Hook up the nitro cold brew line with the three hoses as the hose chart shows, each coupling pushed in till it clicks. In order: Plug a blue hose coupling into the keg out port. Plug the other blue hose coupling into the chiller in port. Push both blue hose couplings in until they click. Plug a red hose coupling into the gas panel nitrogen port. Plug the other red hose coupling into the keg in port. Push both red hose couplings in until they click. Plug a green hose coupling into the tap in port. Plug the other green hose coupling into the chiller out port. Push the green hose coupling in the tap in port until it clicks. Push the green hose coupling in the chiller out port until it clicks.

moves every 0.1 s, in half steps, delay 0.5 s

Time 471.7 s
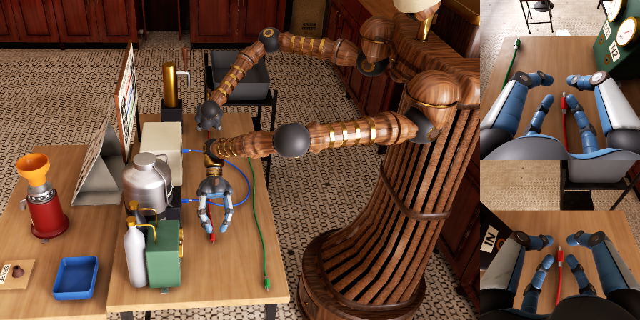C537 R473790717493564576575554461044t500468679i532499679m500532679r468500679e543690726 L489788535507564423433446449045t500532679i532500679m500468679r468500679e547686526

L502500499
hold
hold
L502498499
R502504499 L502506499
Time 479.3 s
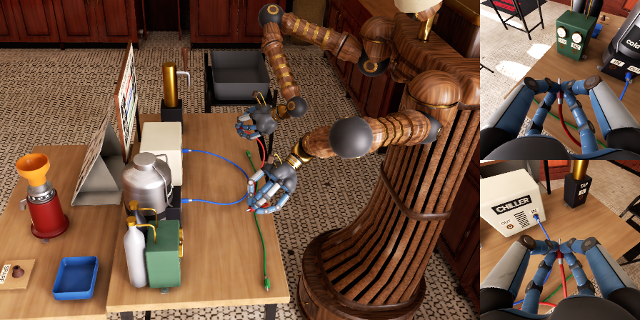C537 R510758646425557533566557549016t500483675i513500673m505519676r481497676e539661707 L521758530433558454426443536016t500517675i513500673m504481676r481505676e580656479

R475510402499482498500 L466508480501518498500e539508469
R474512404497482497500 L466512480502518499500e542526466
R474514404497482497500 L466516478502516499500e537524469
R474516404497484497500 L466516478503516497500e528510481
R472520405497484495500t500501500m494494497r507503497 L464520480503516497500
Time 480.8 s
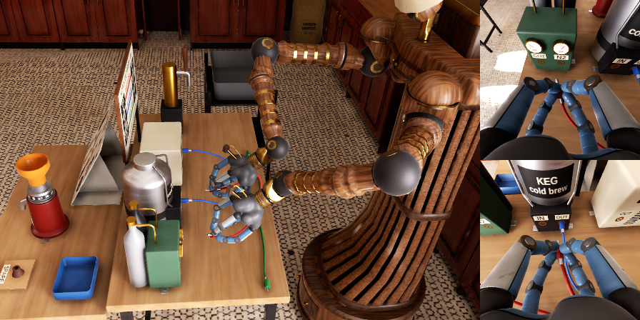C537 R485774564425566497544552573014t500484675i512500673m506518676r481497677e533678658 L489774511426566488443448563016t500516675i512500673m502481676r483504675e600664461

R484514500 L486514498t500501503i503500504m500497504r498500504
R493504502i499500500 L496504501t500501500i501500500m500499500r499500500
Lt500496498i494500497m500505497r506500497
L501498502t500499500i500499500m500501500r501500500
Lt500497499i496500499m500504499r505500498
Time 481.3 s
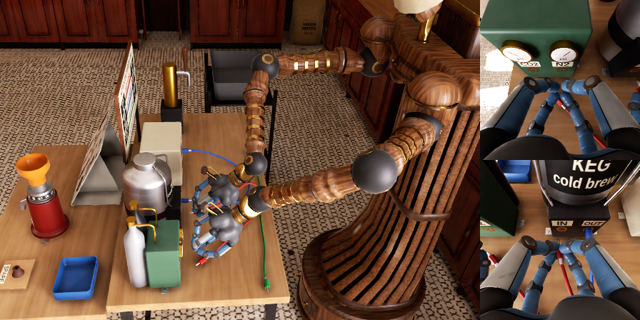C537 R472786553430572494544549575013t500485675i512500674m506517676r481497676e534688650 L475787508431572493442451566019t500520678i519500678m500481678r481500678e589667467

Lt500496498i493500497m500507497r507500496
Lt500494497i490500495m500509495r510500495
Li493500496
R501498504 L503496503t500498499i497500498m500503498r503500498
L503496505t500502502i503500502m500498502r497500502
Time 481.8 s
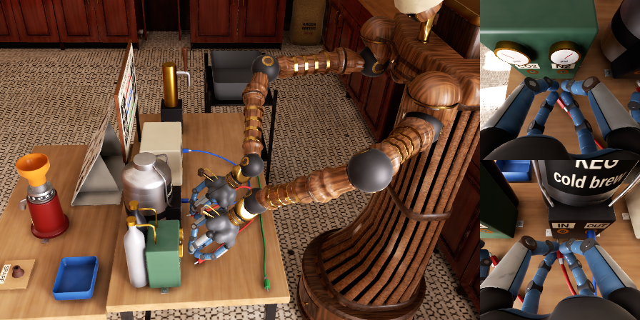C537 R471787553430571493543550575013t500485675i511500674m506517676r481497676e534689651 L474788508431572493442451566014t500517678i516500678m500483677r484500678e588668468

R503498505m494494497
Lt500501501m500499501
Lt500502501i504500502m500497502r495500502
hold
hold
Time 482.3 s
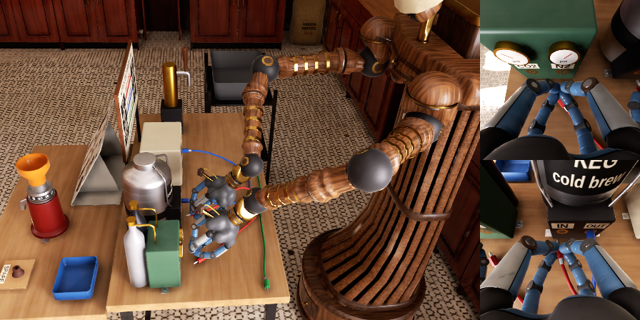C537 R471787553430571493543550575013t500485675i511500674m506517676r481497676e534689651 L475787508431572493442451566008t500514677i512500676m500487676r489500675e588668468

hold
hold
hold
hold
hold
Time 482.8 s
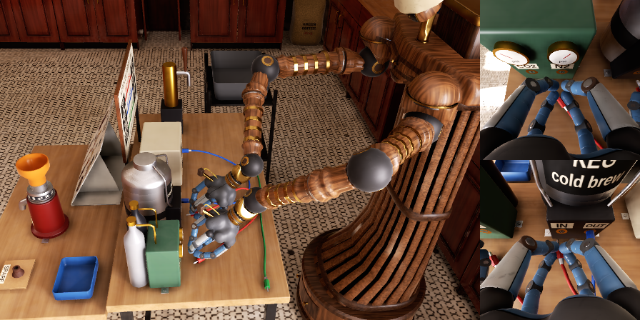C537 R471787553430571493543550575013t500485675i511500674m506517676r481497676e534689651 L475787508431572493442451566014t500517679i516500678m500483679r483500678e588668468

hold
hold
hold
hold
hold
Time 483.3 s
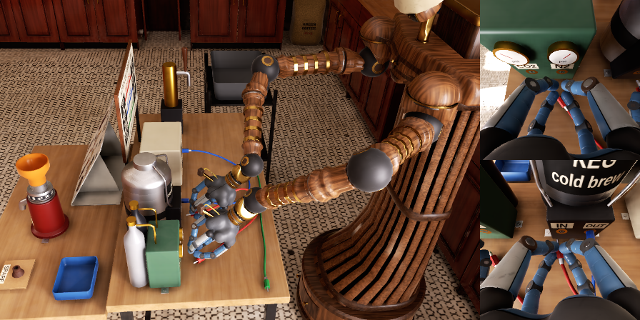C537 R471787553430571493543550575013t500485675i511500674m506517676r481497676e534689651 L475787508431572493442451566014t500517679i517500678m500483679r483500678e588668468

hold
hold
hold
hold
hold
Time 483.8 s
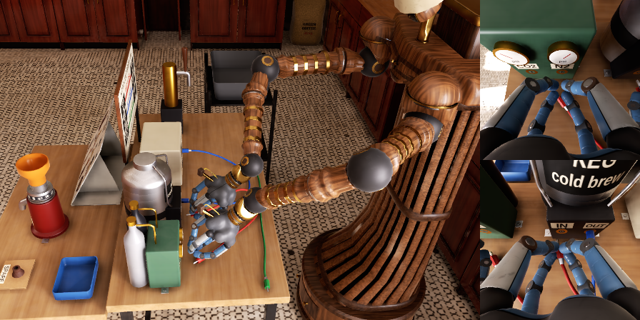C537 R471787553430571493543550575013t500485675i511500674m506517676r481497676e534689651 L475787508431572493442451566014t500517679i517500678m500483679r483500678e588668468

hold
hold
hold
hold
hold
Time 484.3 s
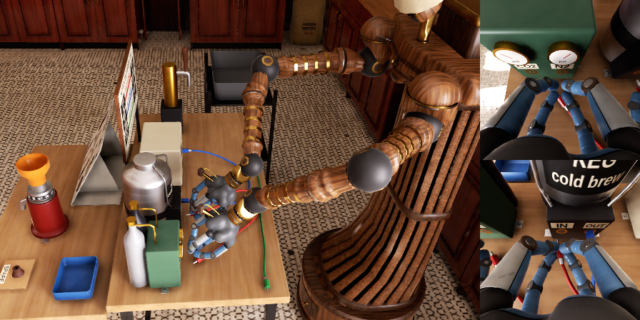C537 R471787553430571493543550575013t500485675i511500674m506517676r481497676e534689651 L475787508431572493442451566014t500517679i517500678m500483679r483500678e588668468

hold
hold
hold
hold
hold
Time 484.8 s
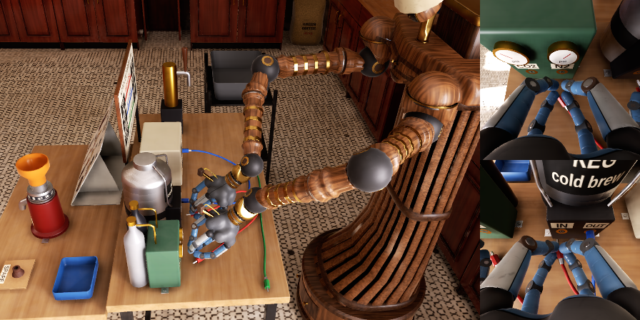C537 R471787553430571493543550575013t500485675i511500674m506517676r481497676e534689651 L475787508431572493442451566014t500517679i517500678m500483679r483500678e588668468

hold
hold
hold
hold
hold
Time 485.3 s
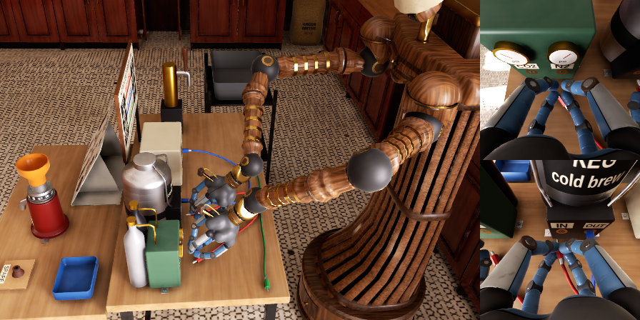C537 R471787553430571493543550575013t500485675i511500674m506517676r481497676e534689651 L475787508431572493442451566014t500517679i517500678m500483679r483500678e588668468

hold
hold
hold
hold
hold
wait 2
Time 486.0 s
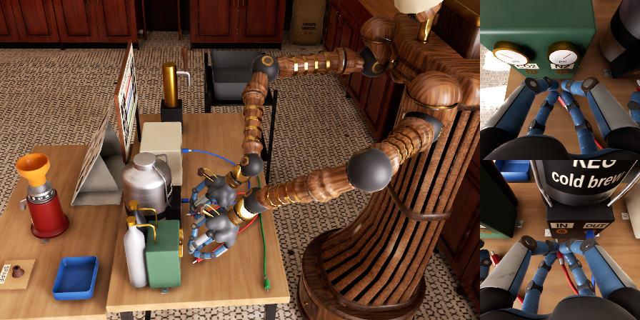C537 R471787553430571493543550575013t500485675i511500674m506517676r481497676e534689651 L475787508431572493442451566014t500517679i517500678m500483679r483500678e588668468

hold
hold
hold
hold
hold
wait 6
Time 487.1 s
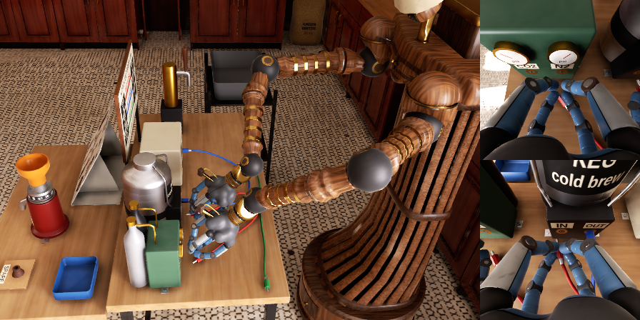C537 R471787553430571493543550575013t500485675i511500674m506517676r481497676e534689651 L475787508431572493442451566014t500517679i517500678m500483679r483500678e588668468

hold
hold
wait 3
Rt500501500m494493497r509503496
hold
hold
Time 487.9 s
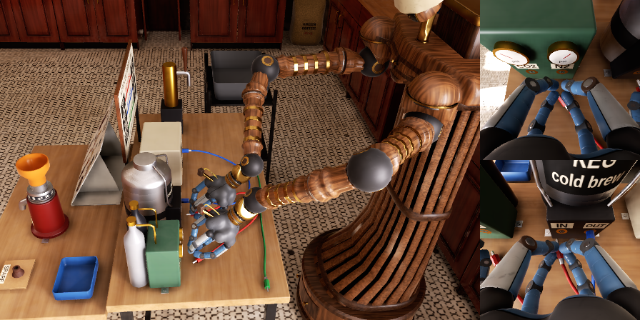C537 R471787553430571493543550575013t500485675i511500674m506517676r481497676e534689651 L475787508431572493442451566014t500517679i517500678m500483679r483500678e588668468

hold
hold
hold
hold
hold
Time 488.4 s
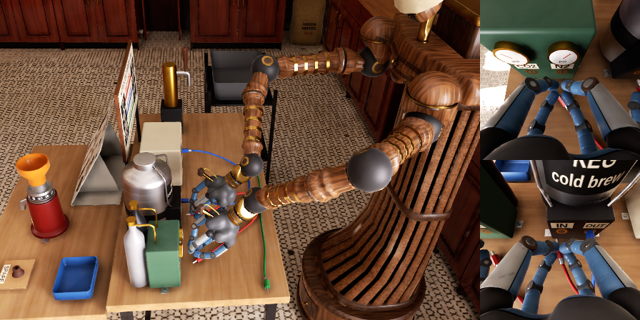C537 R471787553430571493543550575012t500485675i511500674m506517676r481496677e534689651 L475787508431572493442451566014t500517679i517500678m500483679r483500678e588668468

hold
hold
hold
hold
hold
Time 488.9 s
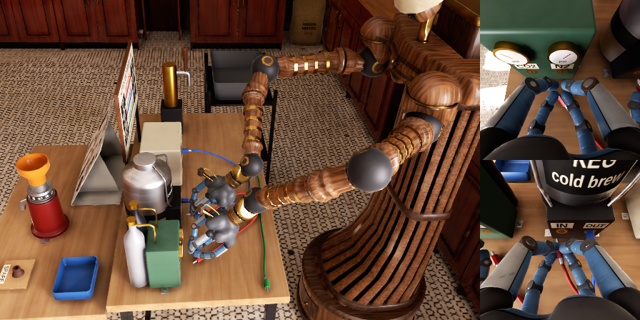C537 R471787553430571493543550575012t500485675i511500674m506517676r482496676e534689651 L475787508431572493442451566014t500517679i517500678m500483679r483500678e588668468

hold
hold
hold
Ri498500499
Rt500501500
hold
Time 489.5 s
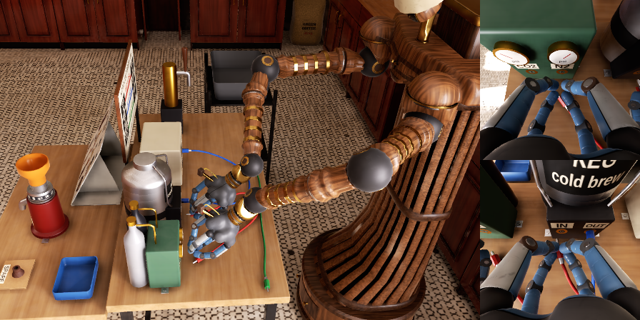C537 R471787553430571493543550575012t500485675i511500674m506517676r482496676e534689651 L475787508431572493442451566014t500517679i517500678m500483679r483500678e588668468

hold
hold
Rm494492496r508504496
hold
hold
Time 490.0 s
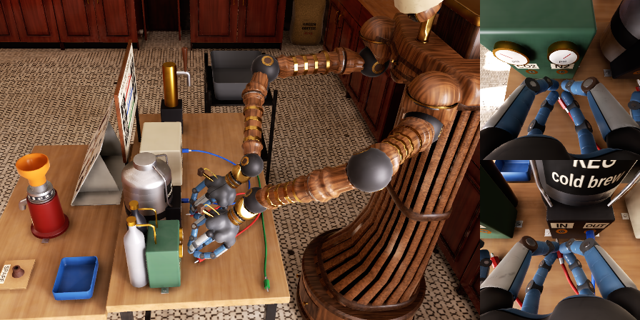C537 R471787553430571493543550575012t500486675i511500674m506517676r482496676e534689651 L475787508431572493442451566014t500517679i517500678m500483679r483500678e588668468

Rt500501500
hold
hold
hold
Rt500501499
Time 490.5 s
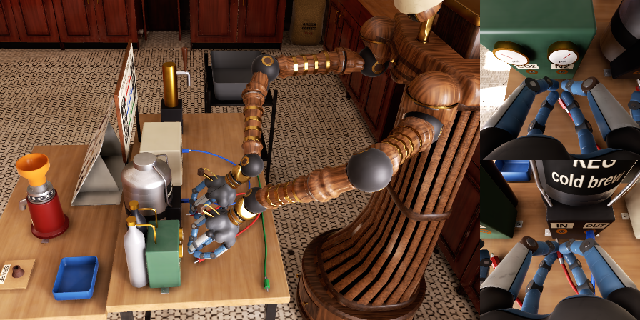C537 R471787553430571493543550575011t500486675i511500674m506517676r482496676e534689651 L475787508431572493442451566014t500517679i517500678m500483679r483500678e588668468

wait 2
Rt500498501i502500501m494496498r505504498
Rt500496502i506500503m494500500r501504500
Rt500497501i504500502m494498499r503504499
Rt500502499i498500499m495493496r508503496
Rt500504498i494500497m496492496r510502495
L501498502500498500500t500502500i503500500m500497500r498500500
R501494502500494500500 L503498503500494500500t500508500i508500500m500492500r492500500
R503490505499486502500t500494504i508500505m500508505r492500505 L505498505499490502500t500513500i513500500m500487500r487500500
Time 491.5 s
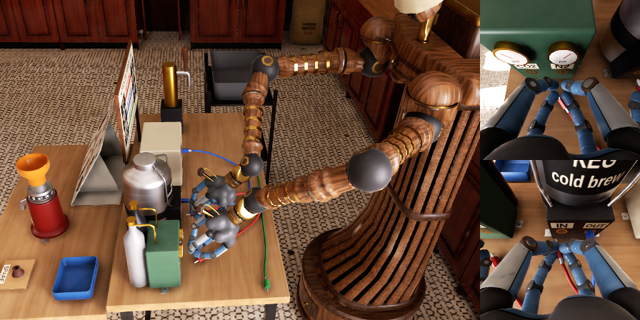C537 R471787553430571493543550575015t500484676i514500675m505518677r480497677e534689651 L475787508431572493442451566014t500517679i517500678m500483679r483500678e588668468

R504486507499478502500t500494503i508501504m500508504 L508496508499482504500t500512501i512500501m500488501r488500501
R504484507499470504500t500499501i502500501m500501501r498500501e493480540 L509496511498476506500t500507501
R504484507499468504500t500501501i501500502m500500502r500500502 L509498511498474506500t500502500m500496500
R509488506499466504500t500502499i498500499m500498499r502500499 L510502509498472506500
R509488506498466501500t500499501i502500501m500501501r498500501 L511502507497472505500
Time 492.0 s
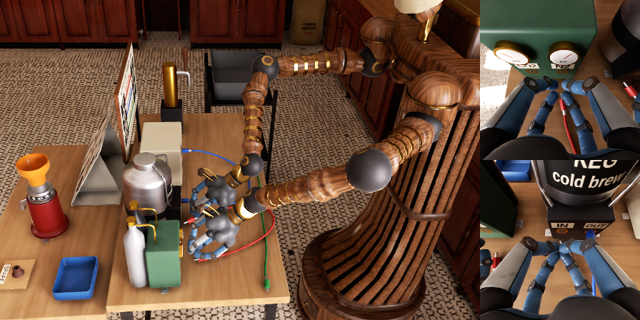C537 R471787553431571491541550577007t500486675i511499674m500513674r488500674e533688653 L475788508432572491440451564024t500522679i521500678m500479678r479500678e588669468

R508488508498466501500t500501500i499500499m500498499r501500499 L511502507497474505500
R510488509498466501500t500504499i495500498m500494498r506500498 L510502509497474505500
R512490509498466501500t500500501i501500501m500501501r499500501 L510504509497474503500
R512490509498468501500t500501500i500500501m501500500r500501500 L510504509497476503500
R512494509498472501500t500498501i503500502m500503502r497500502 L509504506497478503500
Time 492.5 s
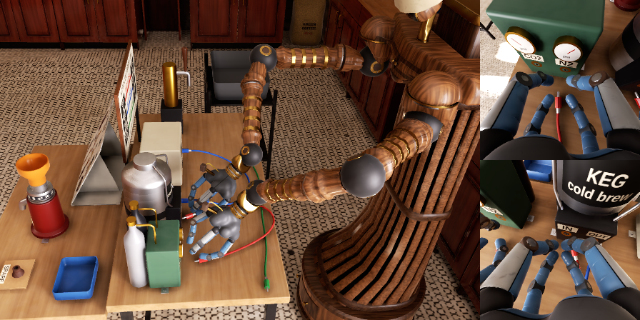C537 R472783554433569471516551585014t500483678i516500677m500517678r483500678e531682666 L477788510432569475429448549043t500531679i531500679m500469679r469500679e584676470

R508494508498478501500 L507502506497482503500
R507496506498484499500 L505500505498488501500
R505496505498490499500 L503500503498494501500
hold
R503498503500498500500 L503498503
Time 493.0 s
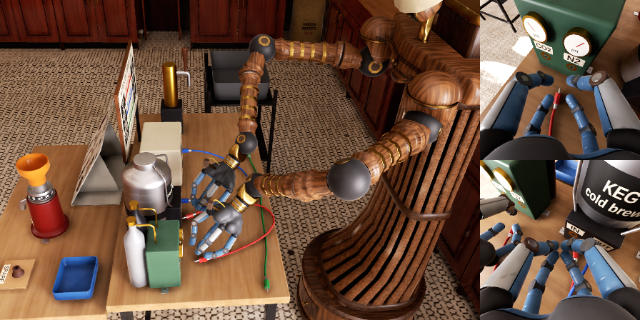C537 R475781555444567451489552585012t500484678i516500678m500515678r484500678e531678678 L480789511438566458422447532043t500531679i531500679m500468679r469500679e577682475

hold
hold
R512496508501508498500t500498500i502500500m500502500r499500500 L500496500500504500500
R525490513501516498500t500493500i507500500m500507500r493500500 L501494498500508500500
R542486522502526499500t500487500i513500500m500513500r488500500 L503490497500514500500
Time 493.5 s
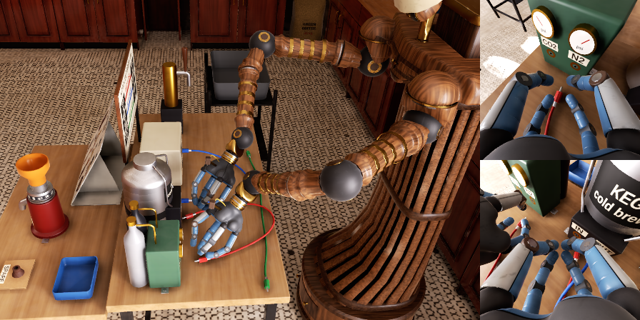C537 R476780556450567445479553582014t500483679i517500679m500517679r482500679e532677681 L480790511440564452420446527043t500531679i531500679m500468679r469500679e575684477

R555484527503534497500t500488500i513500500m500513500r487500500 L502486494500518500500
R560484531503536497500 L500486492500522500500
R563488534503536497500r496500500 L502486494500524500500
R566492539503538495500 L502486492500526500500
R568496541503538495500 L502486494500528500500
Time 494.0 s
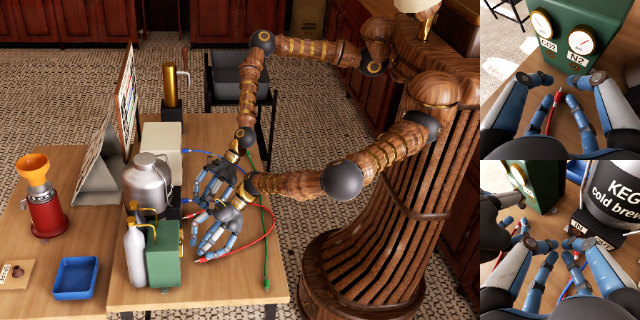C537 R480779558446568450487552584023t500478679i521500678m500521679r479500679e532676682 L480789511438564455422446530043t500531679i531500679m500468679r469500679e577682475

R570502542506536493500 L504484493502530501500
R569508544504536493500 L506484493502532501500
R565512543503536495500e498516470 L506482493500536500500
R558520538503532495500e498520470 L510484494500538500500
R549526532503528495500 L512484493502536501500
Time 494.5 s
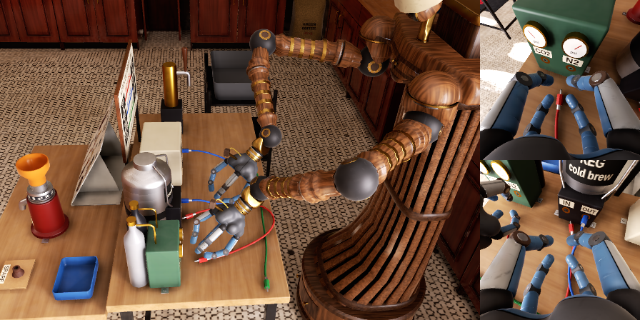C537 R496776568436571471518551584044t500468679i532500678m500532679r469500679e532676679 L480786509430564469430446547044t500531679i531500679m500468679r469500679e585675469

R541530526502526494500 L514484493502536501500
R529532516501522496500 L512486493502534501500
R520532512502518499500 L512488493502530501500
R511526507502512501500 L512490495500524500500
R508518502500506500500 L509492496500516500500
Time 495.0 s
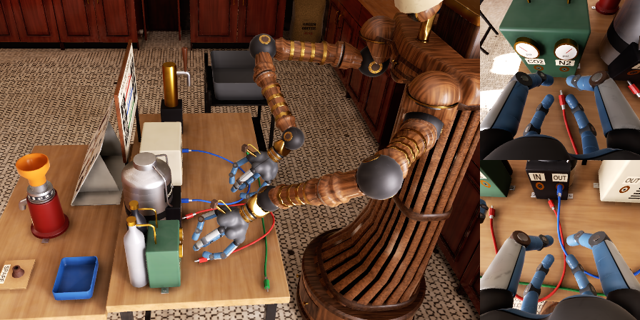C537 R513780580434575493546547575044t500468679i532500678m500532679r469500679e531681673 L481782508424565493449447567044t500531679i531500679m500468679r469500679e597668462

R503508503500504500500 L504494501500508500500
L502496501500504500500
R501500502
hold
hold
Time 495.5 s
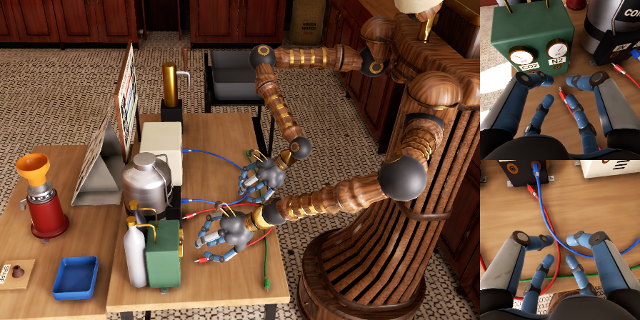C537 R519788583436576504558546567044t500468679i532500678m500532679r469500679e531689668 L484779507425565514468446578044t500531679i531500679m500468679r469500679e606665458

hold
R504514501
R506532500
R506538500
R504534499
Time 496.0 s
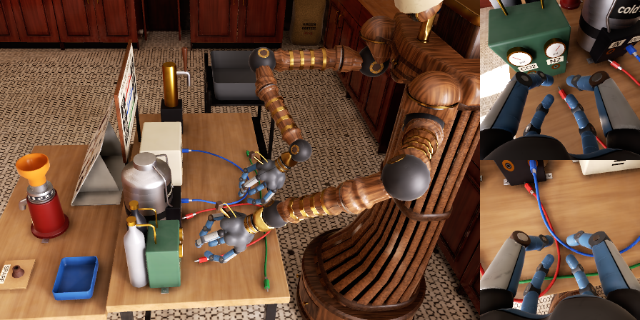C537 R519789583436576505559546567044t500468679i532500678m500532679r469500679e531689668 L484779506425565516470446579044t500531679i531500679m500468679r469500679e606665457

R502528501
R501520502t500502500i498500500m500497500r502500500
R501512502t500508500i492500500m499493500r507501500
R499510504t500512500i489500500m498491501r509502501 L501498502
R499508504t500512500i488500500m498491501r509502501
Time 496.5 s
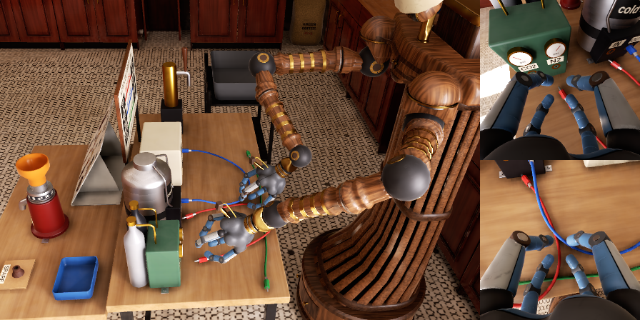C537 R519797583436576505559545567044t500468679i532500678m500532679r469500679e531695666 L484779506425565516470446579044t500531679i531500679m500468679r469500679e606665457

Rt500511500i488500500m498491501r509502501
R501504502t500502499i496500499m498499500r501502500
Rt500505497i492500496m498494497r506502497
R501502502t500508496i488500494m498489495r510502495
Ri489500495
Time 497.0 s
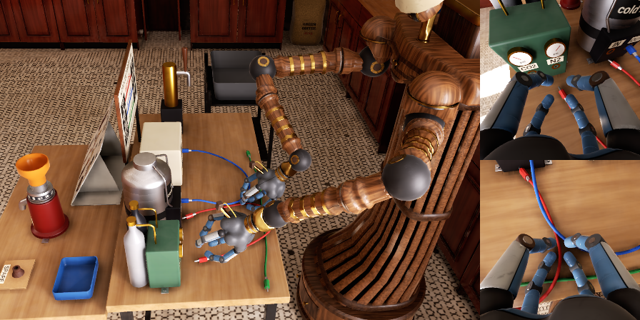C537 R519800583436577505559545567020t500480679i522500679m502519678r481498678e532697666 L484779506425565516470446579044t500531679i531500679m500468679r469500679e606665457

Rt500506498m498491496r509502496
hold
Rt500499502i503500503m498503502r497503502
Rt500499500i501500501m497500500r500503500
Rt500503498i496500497m497494497r505503497
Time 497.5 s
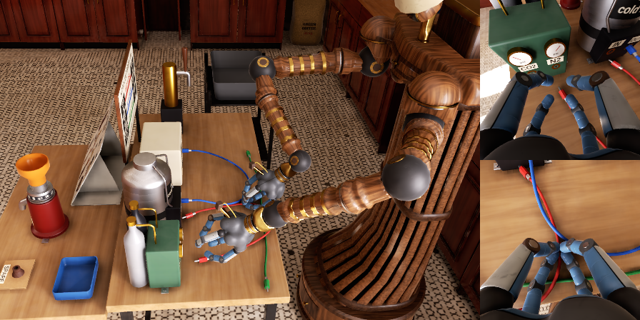C537 R519800583436576505559545567005t500488677i512500676m503513677r487497677e532697665 L484779506425565516470446579044t500531679i531500679m500468679r469500679e606665457

R502500501t500508496i490500494m498489494r511502494
R505492491500502500500i490500495
R506482479500506500500m498489495
R510478463500512500500
R514482450500516500500t500499501i502500502m498501501r499502501e509504436
R514488442500518500500t500502499i498500499m498497498r504503498
R514492442500518500500t500499501i501500502m498501501r501503501
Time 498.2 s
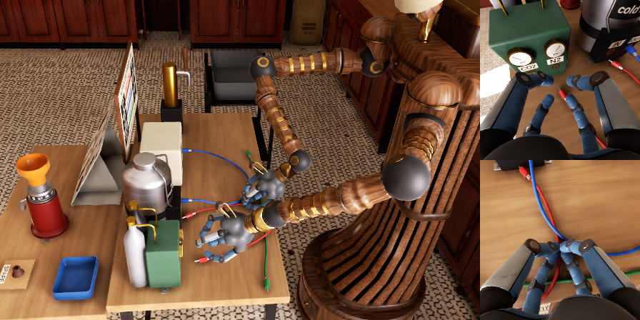C537 R519800583436576505559545566005t500489678i511500677m502513677r487498677e532697665 L484779506425565516470446579044t500531679i531500679m500468679r469500679e606665457

R520496443500518500500t500499500i500500501m498498500r502502500
R523496444499518502500r503502500
R527498447499516502500m497496499r504502499
R529498448499516502500m497495499
R531500448500516500500m497495498r504503498
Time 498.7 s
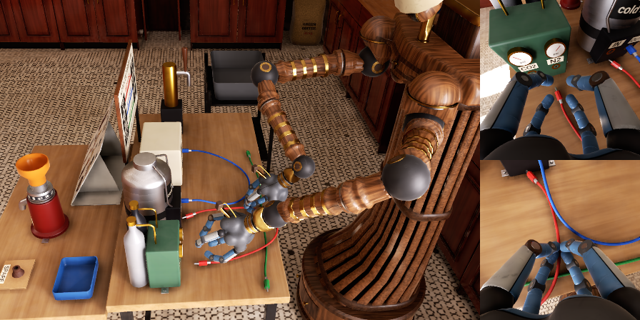C537 R522796570437577514568545558007t500488679i512500678m502515679r485498678e535699648 L484779506425565516470446579044t500531679i531500679m500468679r469500679e606665457

R531500446500516500500r505503498
R533500449499516502500m497495497e537514433
R534498451498514501500m497494497r506503497e536508435
R531498455498512499500m496494497r506504497e537514442
R529500462500512500500e536516450
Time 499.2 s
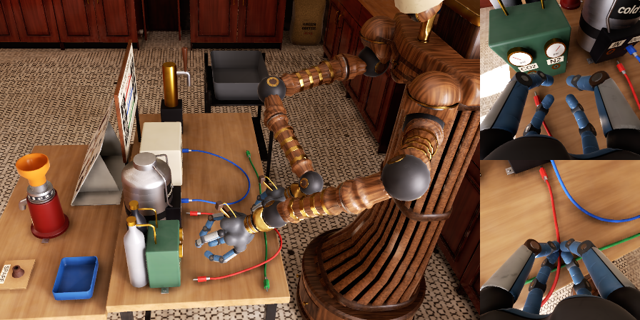C537 R529796555440577524577545546009t500487679i513500679m501515681r485499680e542706629 L484779506425565516470446579044t500531679i531500679m500468679r469500679e606665458

R522498473499508502500m496493496r506504496
R515500481499504502500
R509498490498502499500m495493496r507504496
R505498497498502499500m495493496r507505496
hold
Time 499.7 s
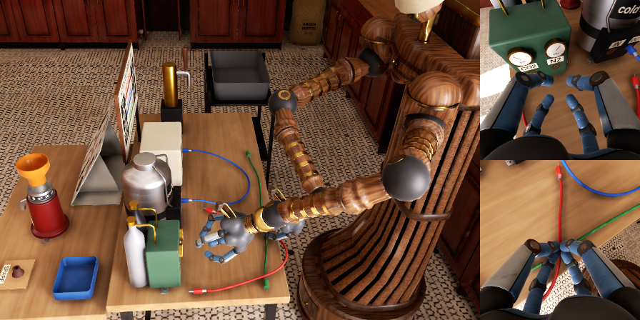C537 R538796541445577532582545534008t500487679i513500679m501515680r486499680e552709613 L484779506425565516470446579044t500531679i531500679m500468679r469500679e606664458

Rm495492496
Rm494492495r508505496
Rr508506496
L502498499
Rm494491495 L501500480500494500500
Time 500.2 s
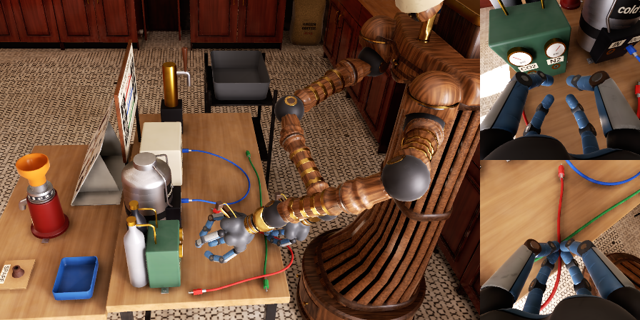C537 R540797538446577535584545531008t500487679i513500679m501514680r486499679e555710610 L484779506425565516470446579044t500531679i531500679m500468679r469500679e606665458

Rr509506496 L499502456500486500500
Rm493491495 L497510429500478500500e513522489
Rm493490495r509506495 L493518411500472500500e511530489
R502498501 L490526414499470502500e502534492
L488530428499470502500e490538497
Rm492489494 L489530449500476500500e485538500
